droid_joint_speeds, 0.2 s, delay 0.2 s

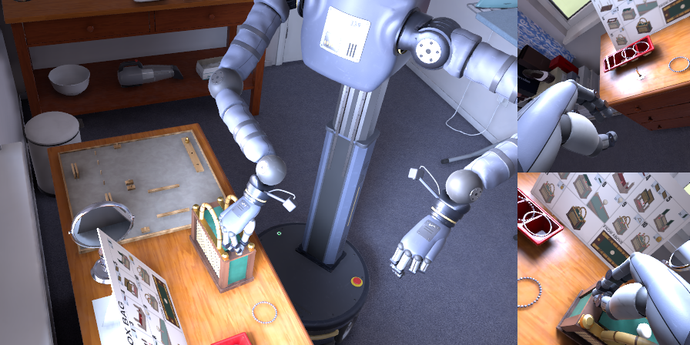R joints 51 2 -78 68 15 -76 89, 578 53 151, 0 9 -100, 96 -29 -3, 0, tips 17 44 124, 23 51 125, 6 51 124, -10 41 61, -21 40 55. L joints 0 88 -23 112 63 -34 24, 458 420 274, 1 0 -100, -98 17 -1, 21, tips 15 -29 125, 24 -65 125, 6 -65 125, -10 -40 66, -21 -39 59. Torso joints 899. Base. Camera 1312 549 1202, -63 -40 -67, -60 79 9

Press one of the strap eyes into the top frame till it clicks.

[0.02, 0.04, 0.02, 0.06, 0.05, 0.00, -0.06, 1.00, 0.000, 0.000, 0.000, 0.000, 0.000, 0.000, 0.000, 0.000, 0.000, 0.000, 0.000, 0.000, 0.000, 0.000, 0.000, -0.01, 0.01, 0.00, 0.00, 0.00, 0.01, 0.01, 0.78, 0.000, 0.000, 0.000, 0.000, 0.000, 0.000, 0.000, 0.000, 0.000, 0.000, 0.000, 0.000, 0.000, 0.000, 0.000, 0.000, 0.000, 0.000, 0.00]
